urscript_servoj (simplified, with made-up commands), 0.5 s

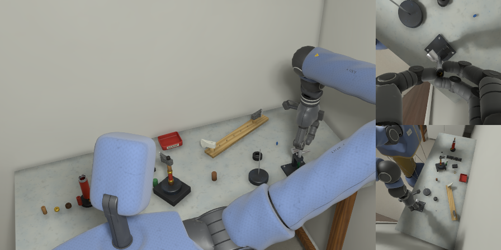R joints 17 125 -22 120 -71 28 162, 439 -684 148, 0 1 -100, 65 -76 0, 0, tips 0 -13 159, 15 16 161, -15 4 157. Torso joints 542. Base. Camera -548 7 1211, 74 -21 -64, -32 -95 -5
servoj([0.3006, 2.1814, -0.3822, 2.0911, -1.2339, 0.4840, 2.8340])
rq_move(255)
set_thumb([0.000, -0.013, 0.159])
set_index([0.015, 0.016, 0.161])
set_middle([-0.015, 0.004, 0.157])
set_torso([0.542])
set_base([0.000, 0.000, 0.0000])

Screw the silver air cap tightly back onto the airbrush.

servoj([0.2870, 2.1911, -0.3825, 2.0882, -1.2225, 0.4837, 2.6703])
rq_move(244)
set_thumb([0.000, -0.017, 0.159])
set_index([0.015, 0.020, 0.161])
set_middle([-0.015, 0.008, 0.157])
set_base([0.000, 0.000, -0.0002])
